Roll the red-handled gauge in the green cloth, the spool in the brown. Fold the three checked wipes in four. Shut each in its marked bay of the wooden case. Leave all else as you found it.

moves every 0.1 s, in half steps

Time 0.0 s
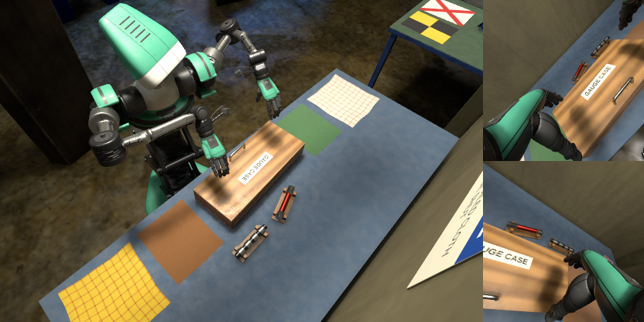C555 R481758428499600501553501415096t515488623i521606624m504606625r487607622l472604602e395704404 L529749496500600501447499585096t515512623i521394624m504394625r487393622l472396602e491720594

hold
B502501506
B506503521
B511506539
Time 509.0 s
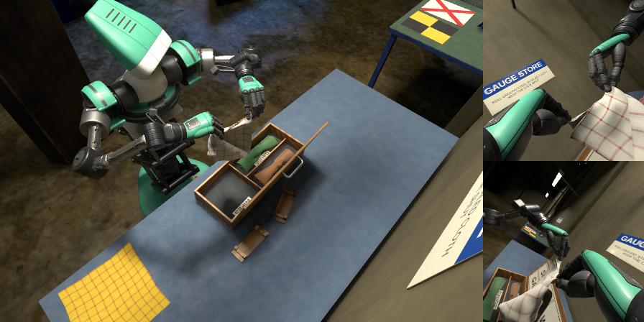C555 R482697417550582528572443540000t518543624i522555627m505546623r487551622l472552610e376721400 L510696435516571431483571569000t513449622i522450626m503449625r487453622l473451610e515727553

R503500503t497482500i499513500m499523503r500520500l499523500
Rt497478500i499514498m499521502r500515500l501517499
R503498503t498480500i499514498m499519501r500508499l502508499 L498498501
Rt500493500i500506499m500507500l501502499e496496501
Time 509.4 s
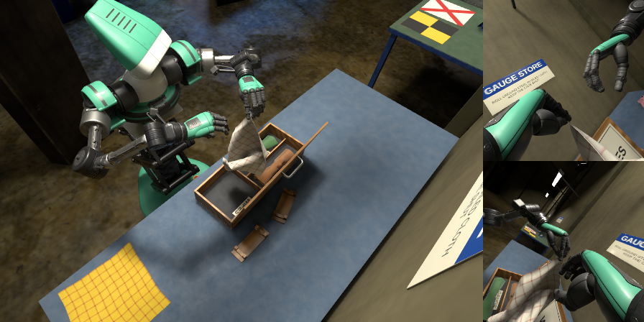C555 R483697417550582528572443540032t515523624i521570625m504570625r487569622l472571609e377721400 L510696435516571431483571569000t513449622i522450626m503449625r487453622l473451610e515727553

R503500503i500501500m500502500
Rt500502501l500501500
R500500503i500498500m500499500
Rt500501500
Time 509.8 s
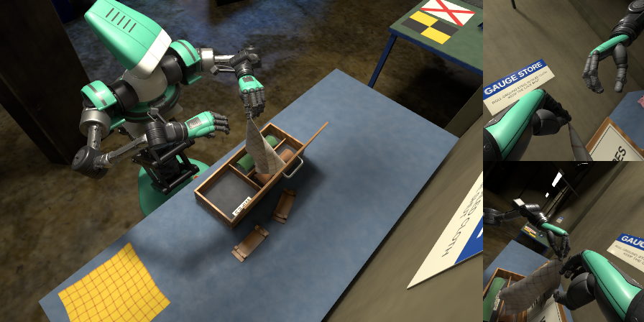C555 R483697417550582528572443540031t515524625i521570625m504570625r487570622l472572609e377720400 L510696435516571431483571569000t513449622i522450626m503449625r487453622l473451610e515727553

hold
hold
hold
hold
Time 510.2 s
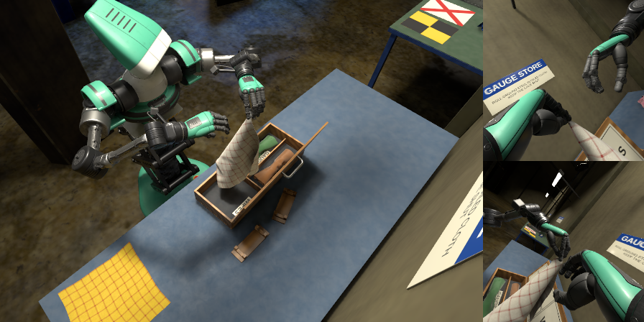C555 R483697417550582528572443540030t515524624i521569625m504570625r487570622l472572609e377720400 L510695435516571431483571569000t513449622i522450626m503449625r487453622l473451610e515727553

R493498495500502497500 L498498501
R484494490500504497500 L497496503
R469488481502506496500 L495490504
R455484472502508496500 L494486505
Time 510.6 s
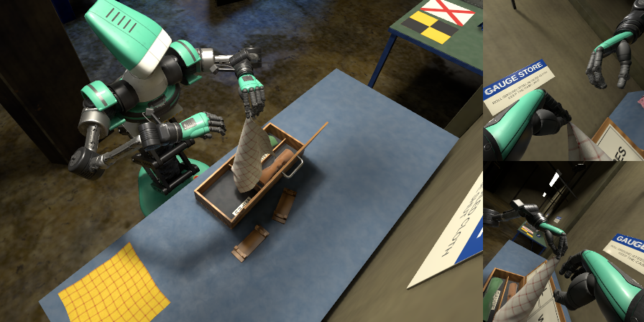C555 R479695415553581527572441537030t515524624i521569625m504570625r487570622l472572609e373721399 L510694435516571431483571569000t513449622i522450626m503449625r487453622l473451610e515726553

R441488465503510495500 L492482506
R431498463505512491500e423518493 L489480506
R430518464507512487500 L489478506
R431534468506510482500 L489478506
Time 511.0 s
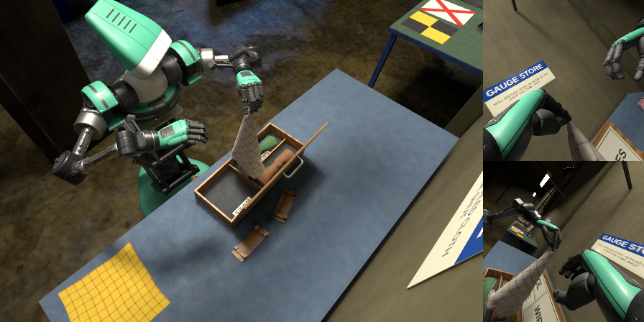C555 R466696407561575525570434528030t515524624i521569625m504570625r487570622l472572609e358725398 L508691437516571431483571569000t513449622i522450626m503449625r487453622l473451610e515725552

R436546475508508481500 L491478508
R440554479509508480500 L491480508
R447562486511510478500 L492480509
R457568491514510479500e405530538 L491480508
